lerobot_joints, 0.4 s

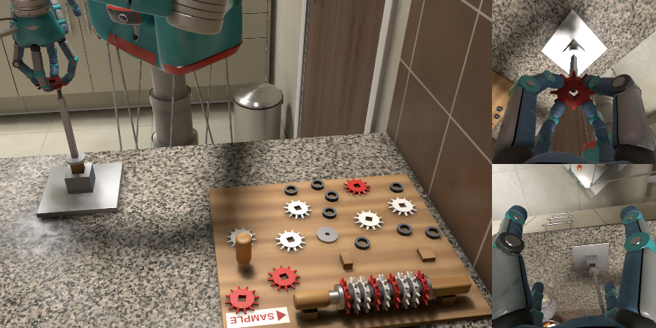R joints 100 13 -52 86 97 -110 5, 349 60 1178, 0 0 -100, 0 100 0, 126, tips 0 -73 123, 72 0 123, 0 72 123, -72 0 123. L joints 87 65 -62 99 -77 102 14, 458 271 1150, -1 0 -100, 76 -65 -1, 35, tips 0 24 122, 24 0 122, 0 -24 123, -24 0 123. Torso joints 500. Base. Camera 801 1115 1568, -57 -57 -59, -70 71 0
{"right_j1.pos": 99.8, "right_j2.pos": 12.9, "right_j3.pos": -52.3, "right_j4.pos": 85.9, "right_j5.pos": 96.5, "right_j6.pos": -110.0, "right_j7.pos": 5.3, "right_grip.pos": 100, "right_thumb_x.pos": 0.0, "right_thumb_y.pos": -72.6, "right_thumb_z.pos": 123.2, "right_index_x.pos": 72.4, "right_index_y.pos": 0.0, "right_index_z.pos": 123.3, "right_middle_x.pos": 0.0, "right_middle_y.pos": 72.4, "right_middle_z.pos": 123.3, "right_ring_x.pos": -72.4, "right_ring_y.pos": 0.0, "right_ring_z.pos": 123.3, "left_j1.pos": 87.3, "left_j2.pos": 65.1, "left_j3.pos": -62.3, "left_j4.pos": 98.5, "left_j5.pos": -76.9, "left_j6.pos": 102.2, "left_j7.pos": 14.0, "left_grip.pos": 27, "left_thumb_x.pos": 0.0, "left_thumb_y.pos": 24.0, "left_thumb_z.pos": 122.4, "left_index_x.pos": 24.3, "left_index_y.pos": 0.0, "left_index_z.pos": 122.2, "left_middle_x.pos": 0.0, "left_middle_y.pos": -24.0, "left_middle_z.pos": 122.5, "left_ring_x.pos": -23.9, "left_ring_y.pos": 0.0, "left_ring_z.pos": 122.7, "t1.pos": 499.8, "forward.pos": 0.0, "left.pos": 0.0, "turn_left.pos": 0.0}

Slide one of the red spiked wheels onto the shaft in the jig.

{"right_j1.pos": 99.8, "right_j2.pos": 12.9, "right_j3.pos": -52.3, "right_j4.pos": 85.9, "right_j5.pos": 96.5, "right_j6.pos": -110.0, "right_j7.pos": 5.4, "right_grip.pos": 100, "right_thumb_x.pos": 0.0, "right_thumb_y.pos": -72.5, "right_thumb_z.pos": 123.2, "right_index_x.pos": 72.3, "right_index_y.pos": 0.0, "right_index_z.pos": 123.3, "right_middle_x.pos": 0.0, "right_middle_y.pos": 72.3, "right_middle_z.pos": 123.3, "right_ring_x.pos": -72.3, "right_ring_y.pos": 0.0, "right_ring_z.pos": 123.3, "left_j1.pos": 86.8, "left_j2.pos": 65.5, "left_j3.pos": -62.4, "left_j4.pos": 99.7, "left_j5.pos": -76.9, "left_j6.pos": 101.8, "left_j7.pos": 15.3, "left_grip.pos": 16, "left_thumb_x.pos": 0.0, "left_thumb_y.pos": 11.4, "left_thumb_z.pos": 116.9, "left_index_x.pos": 7.3, "left_index_y.pos": 1.0, "left_index_z.pos": 115.2, "left_middle_x.pos": 0.0, "left_middle_y.pos": -5.3, "left_middle_z.pos": 114.3, "left_ring_x.pos": -6.9, "left_ring_y.pos": 1.0, "left_ring_z.pos": 116.0, "t1.pos": 499.8, "forward.pos": 0.1, "left.pos": 0.0, "turn_left.pos": 0.0}
